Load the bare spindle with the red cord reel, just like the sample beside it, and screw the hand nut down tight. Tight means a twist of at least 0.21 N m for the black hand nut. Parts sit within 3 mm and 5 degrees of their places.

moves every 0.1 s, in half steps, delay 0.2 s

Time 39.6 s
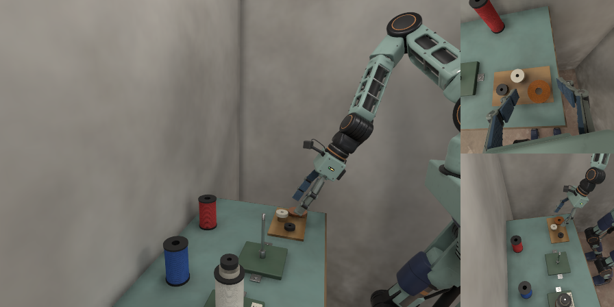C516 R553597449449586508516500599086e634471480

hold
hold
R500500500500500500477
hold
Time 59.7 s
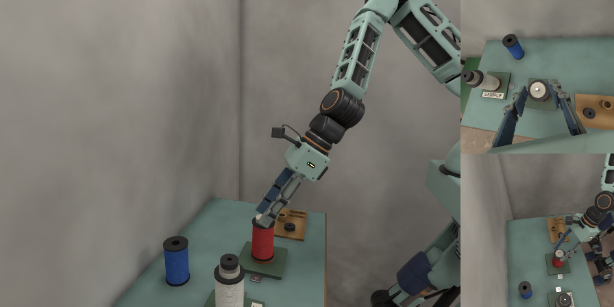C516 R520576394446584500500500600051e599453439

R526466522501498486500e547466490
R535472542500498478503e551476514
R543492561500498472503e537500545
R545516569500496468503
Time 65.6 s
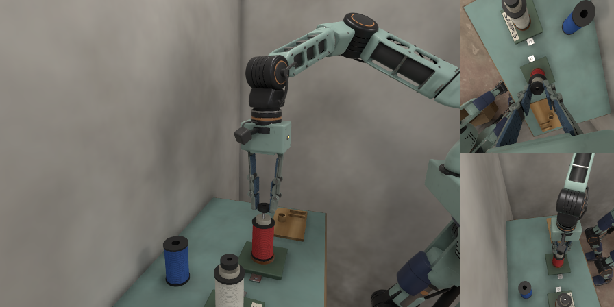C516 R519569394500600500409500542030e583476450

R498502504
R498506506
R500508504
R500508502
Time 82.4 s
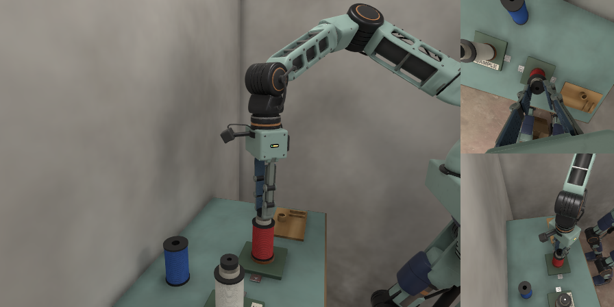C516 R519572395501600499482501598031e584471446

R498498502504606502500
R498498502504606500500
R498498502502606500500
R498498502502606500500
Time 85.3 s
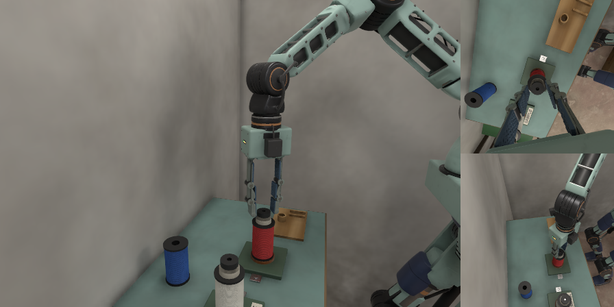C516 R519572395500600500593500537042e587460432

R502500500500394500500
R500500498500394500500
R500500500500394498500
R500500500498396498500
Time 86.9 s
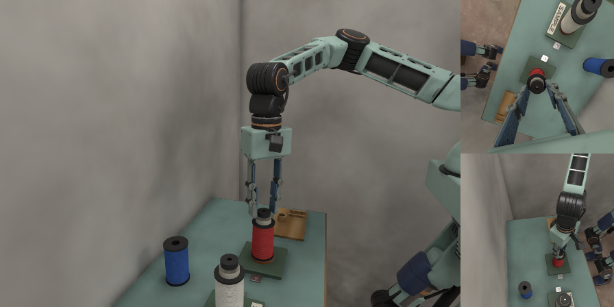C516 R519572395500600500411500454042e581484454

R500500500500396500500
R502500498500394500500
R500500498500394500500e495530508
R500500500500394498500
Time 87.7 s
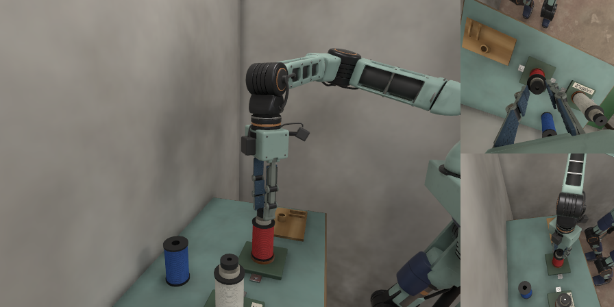C516 R519572395500600500534500406042e579495459

hold
hold
hold
hold
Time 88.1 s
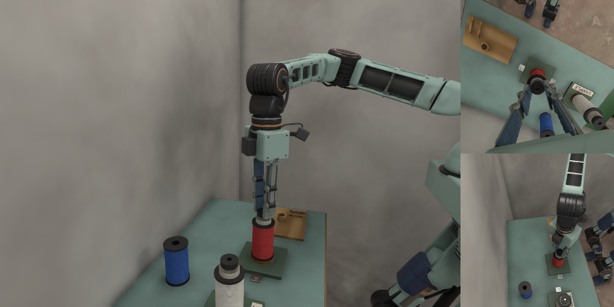C516 R519572395500600500537500407031e579495459

R500498500500528500500
R500500500500572500500
R500500500500598500500e504480494
R500500500500606500500
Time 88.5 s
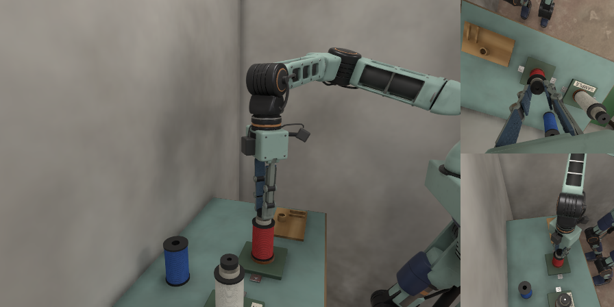C516 R519572395500600500522500402030e579495459

R500500500502606500500
R500500500502606500500e503476490
R500500500502606500500
R500500500502608500500
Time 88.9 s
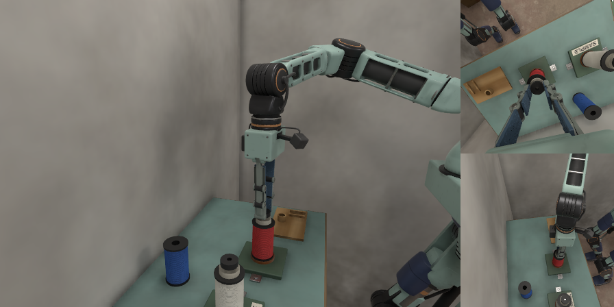C516 R519572395500600500445500416030e580489457

R500500500502606500500
R500500502502604500500e505476488
R500498502502606500500
R500498502502606500500
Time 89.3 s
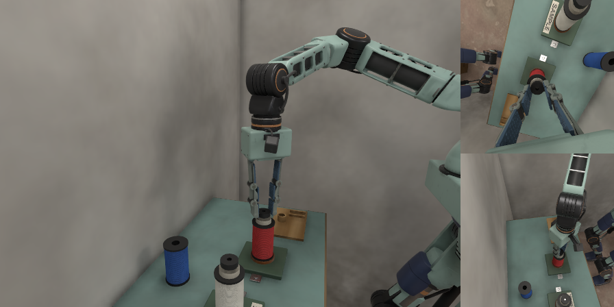C516 R519573395500600500402500482030e581483454

R500498502502606500500
R500498502502608500500
R500498502502606500500
R500498502502608500500e506474479
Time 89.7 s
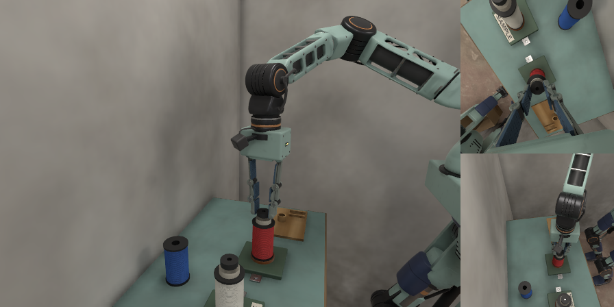C516 R519573395500600500419500559030e582477450

R500498502502608500500
R500498502502606500500
R500498502502606500500
R500498502502606500500
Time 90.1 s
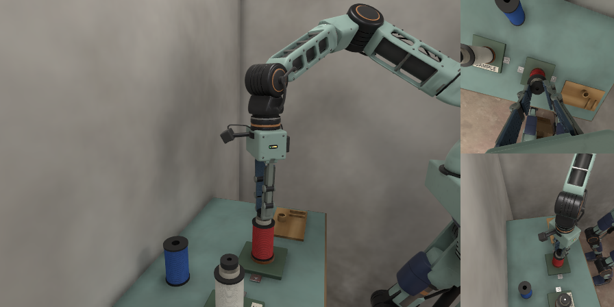C516 R519573395501600499487501599030e584472446

R498498502504606500500
R498498502504608500500
R498498502502606500500
R498498502502606500500
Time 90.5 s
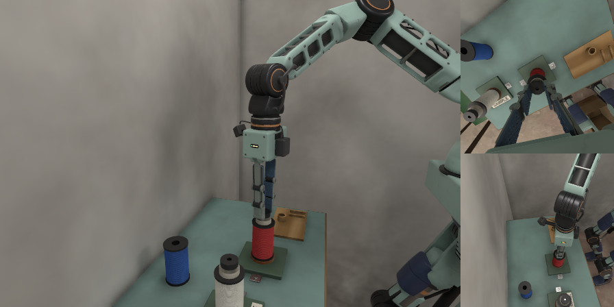C516 R519573395500600499563500578030e585465439

R498498502502606500500
R498498502502608500500e506482469
R498498502502606500500
R498498502502604500500
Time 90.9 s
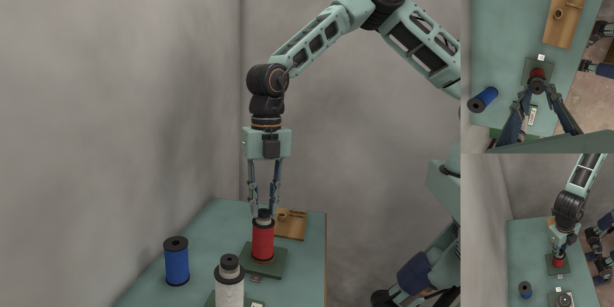C516 R519573395500600499600500507030e587460432

R498498502502578500500
R498496502502534500500
hold
hold
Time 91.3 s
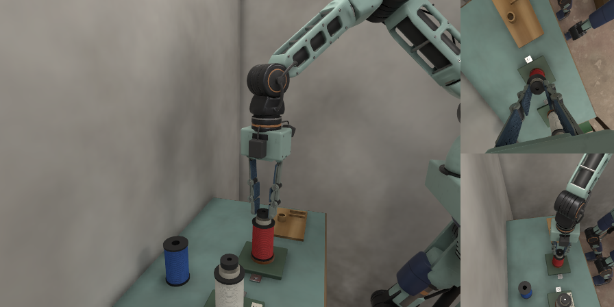C516 R519573394500600499584500446030e588457425

R498496502500500500515
R498496502500500500511
R498498502
hold
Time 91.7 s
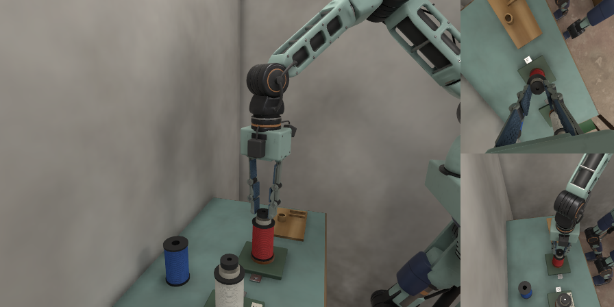C516 R519573395500600499583500445032e588457425

R500502500500488500500
R500500500500452500500
R502500500500416500500
R500502500500398500500
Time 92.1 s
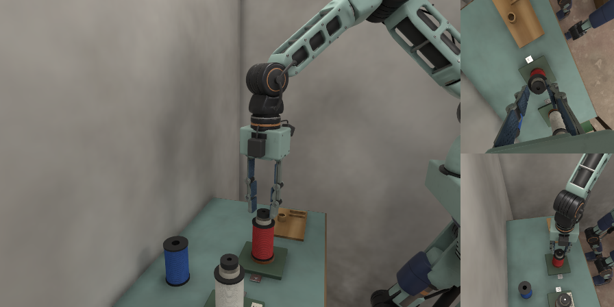C516 R519573395500600500587500452041e588457425

R500502500500398500500
R500500500500398500500
R500500498500398500500
R502500498500400500500
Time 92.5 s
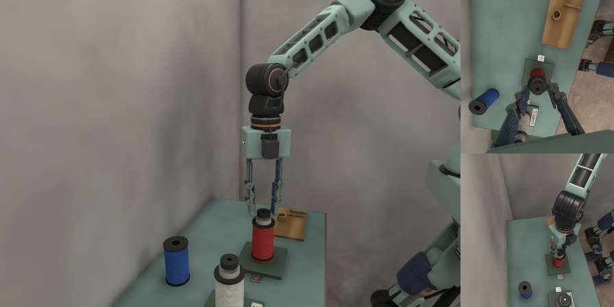C516 R519573395500600500597500525041e587460431

R500500500498400500500
R500502500500398498500e491530537
R500502500500398500500
R500500500500398500500
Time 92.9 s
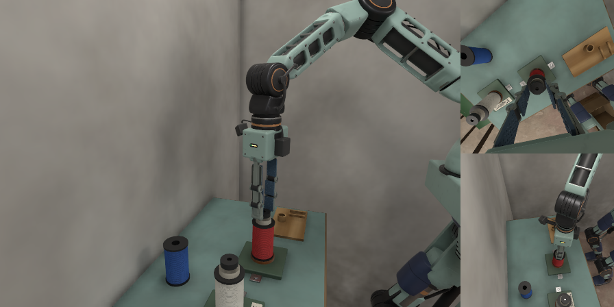C516 R519573395500600500560500580041e586464438

R500500500500398500500
R500502498498398498500
R500502500500408498500
R500500500500446500500
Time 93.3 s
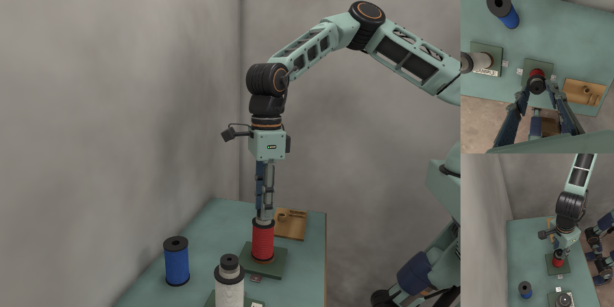C516 R519572395500600500486500599041e584470445

R500500500500484500500
R500500500500498500500
R500500500500500500478
hold
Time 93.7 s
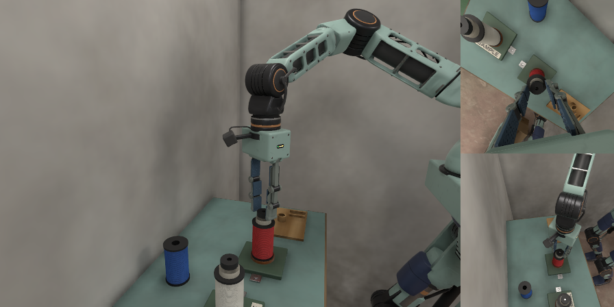C516 R519573395500600500445500584041e583474447

hold
hold
hold
hold
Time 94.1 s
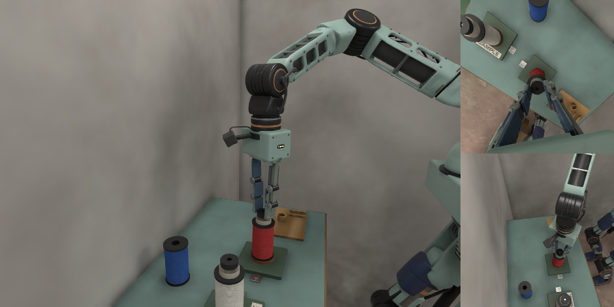C516 R519573395500600500445500584031e583474447

R500500502500510500500
R500500502500548500500
R500500502500586500500
R498500502502600500500
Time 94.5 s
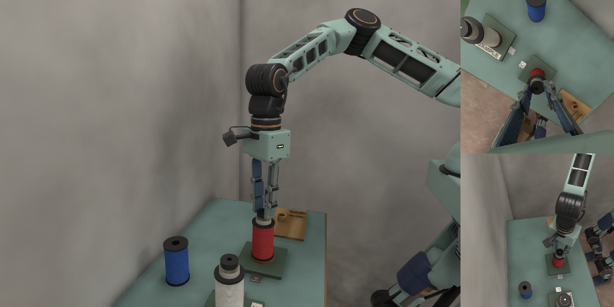C516 R519573395500600500452500588030e583474447

R498500502502604500500e506476475
R498500502502604502500
R498500502502602502500
R498500502502602500500
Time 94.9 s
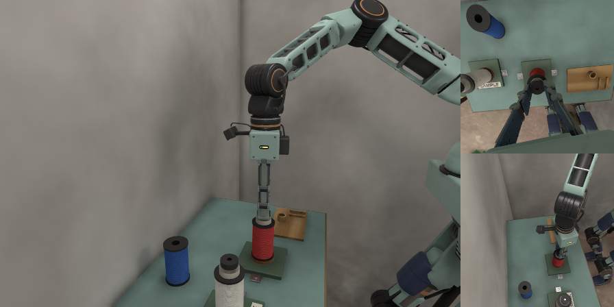C516 R519573395501600499525501597030e584469443

R498498502502602500500
R498498502502602500500
R498498502502604500500
R498498502502604500500
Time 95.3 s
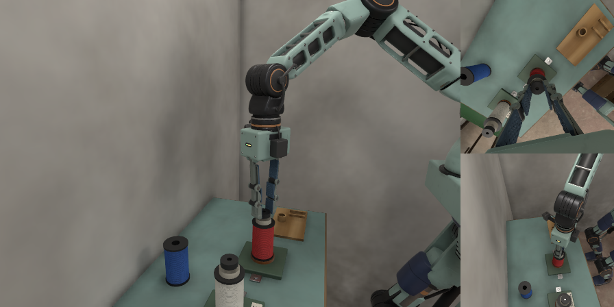C516 R519573395500600499585500552030e586463436

R498498502504604500500
R498498502504604500500
R498498502502594500500
R498498502500554500500
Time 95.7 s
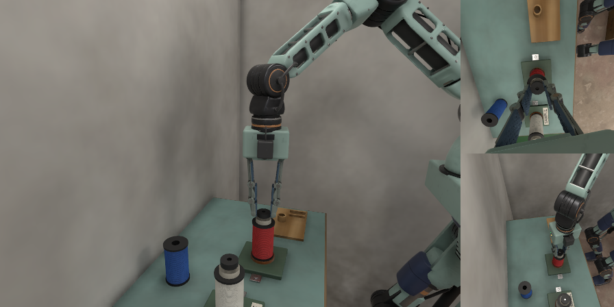C516 R519573394500600499597500476030e587458429

R498498502500518500500
hold
hold
R498498502500500500515
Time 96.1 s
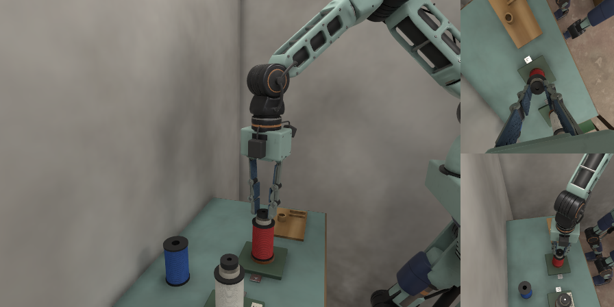C516 R519573394500600499584500445030e588457425

R498498502500500500511
hold
hold
R500500500500490500500
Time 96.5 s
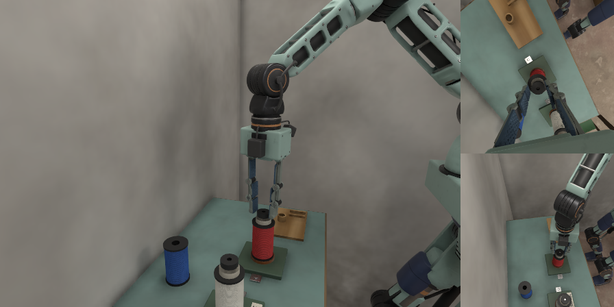C516 R519573395500600499583500445041e588456425

R500500500500454500500
R500500500500418500500e494516531
R500502500500404500500
R500502500500402500500
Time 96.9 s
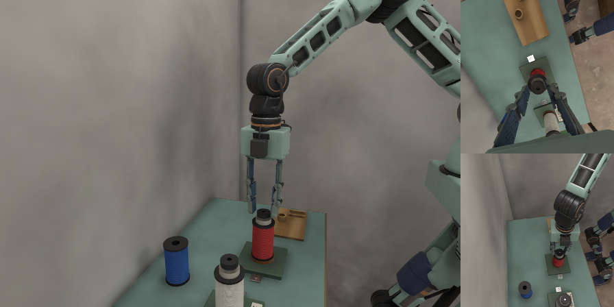C516 R519573395500600500594500466041e588457426

R502500500500402500500
R500500500500402500500
R500502500500404500500
R500500498500402500500
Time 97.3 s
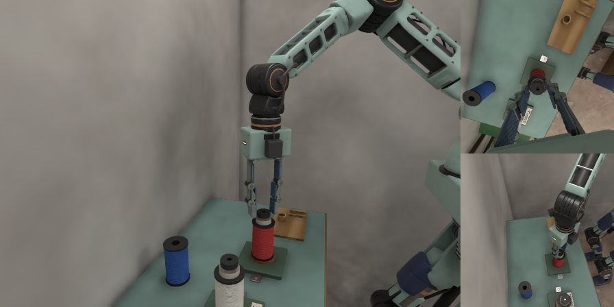C516 R519573395500600500592500540041e586461433

R502500500500402498500
R500500500500404498500
R500502500498402500500
R500502498498400500500e492530533
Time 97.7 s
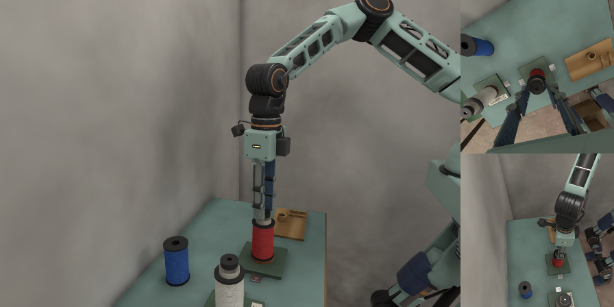C516 R519573395500600500549500587041e585466439

R500500500500402500500
R500500500500404500500
R502500498500402500500
R500502500500412500500
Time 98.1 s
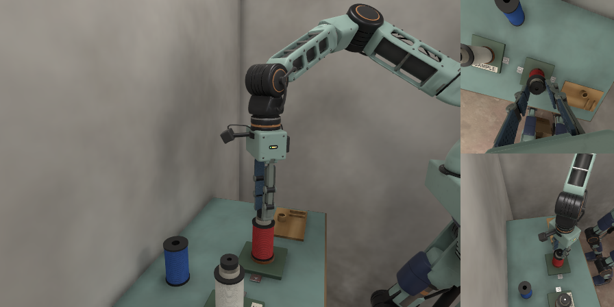C516 R519573395500600500467500594041e584472446

R500500500500448500500
R500500500
R500500500500498500500
R500500500500500498478
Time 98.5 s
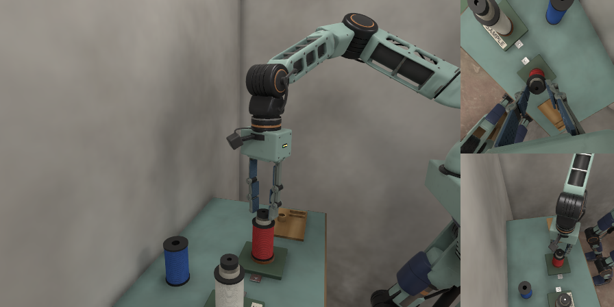C516 R519573395500600500425500566041e583476449

hold
hold
hold
hold
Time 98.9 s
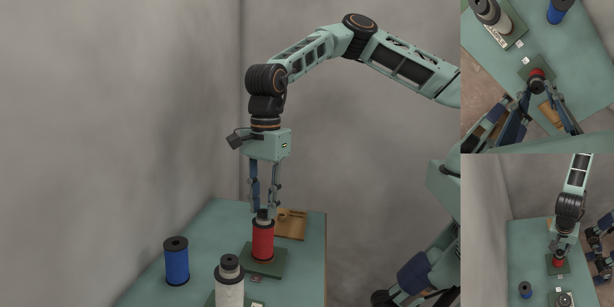C516 R519573395501600500425500566035e582476449

hold
R498500500500510502500
R498500500500544502500
R498500500500580500500
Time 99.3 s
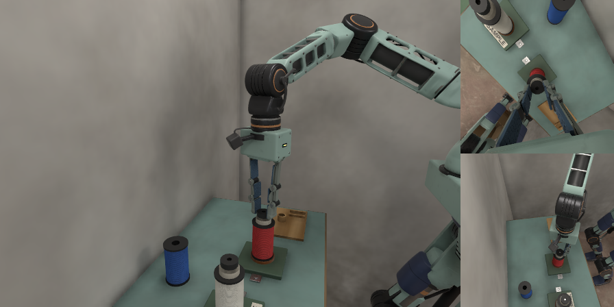C516 R519573395501600500425500567030e582476449

R498500500502592500500e505478482
R498500502502594502500
R498500502502596502500
R498500502502596500500
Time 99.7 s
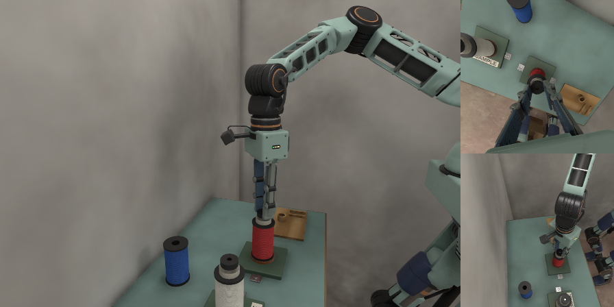C516 R519573395501600500474501597030e583473446

R498500502502596500500
R498500502502594500500
R498500502502594500500
R498500502502596500500
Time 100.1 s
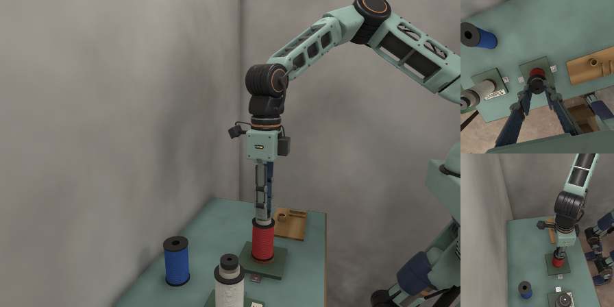C516 R519573395501600499537501593030e585467441

R498500504502596500500
R498500504504592500500e504484472
R498500504504586500500
R498500504502576500500
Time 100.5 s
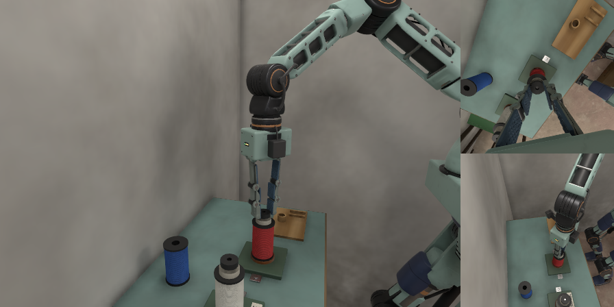C516 R519573394500600499593501537030e586462435

R498500504500562500500
R498500504500550500500
R498500504502538500500
R498500504502528500500
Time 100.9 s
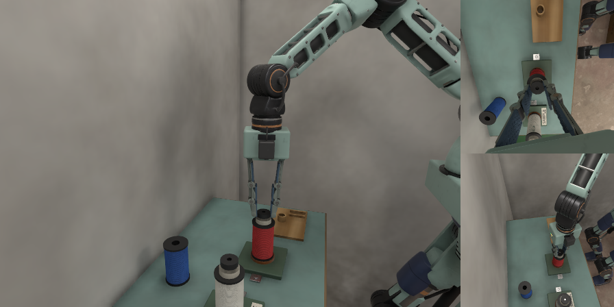C516 R519573394500600499599500486030e587459430

R498500504500518500500
R498500504500508500500
hold
hold
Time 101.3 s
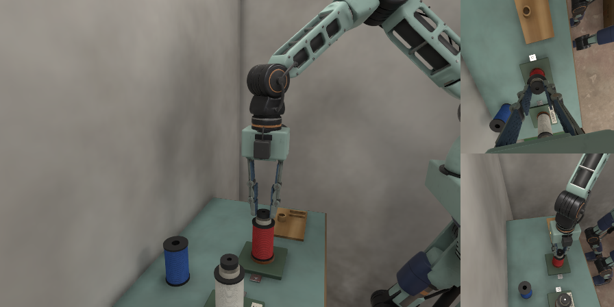C516 R519573394500600499596500471030e587458428

R498500504500502500516
hold
hold
hold
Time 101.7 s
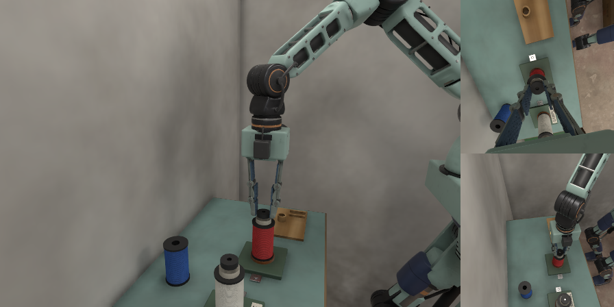C516 R519573395500600499595500470033e587458428

R500496498
R500482498
R502466500500498502511
R506452502501498514500
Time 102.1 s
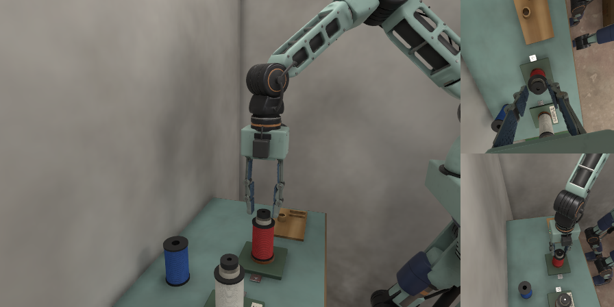C516 R519572395500600499595500469046e587458428

R512446501500496524518
R518446501498494530500
R520452503496494532510
R524456502496496532500
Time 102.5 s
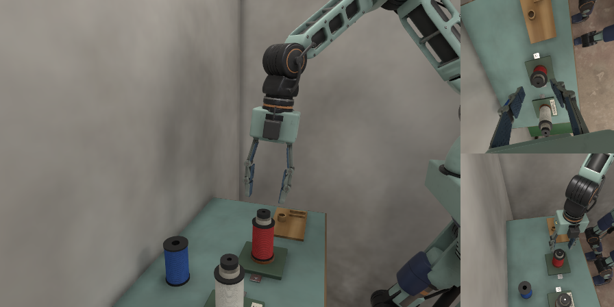C516 R521562395487599499595512472066e597450427

R530458504498496530510e595454481
R532466504498494526500e587464482
R533476506498496522505e577472478
R526484502499498516500e555482480
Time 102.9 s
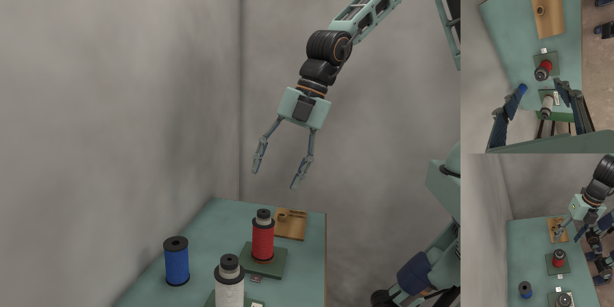C516 R527552395463593497590535475082e618438423

R516492501501498510500
R508498501
hold
hold
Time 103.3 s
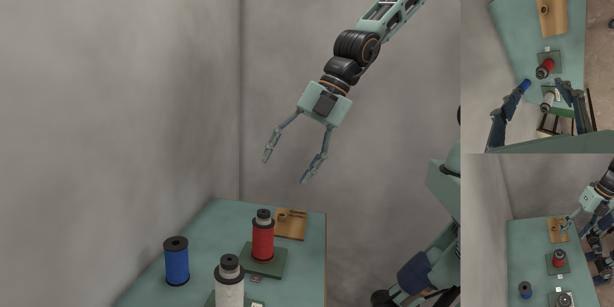C516 R532549396453588496586545477085e631433418

hold
hold
hold
hold
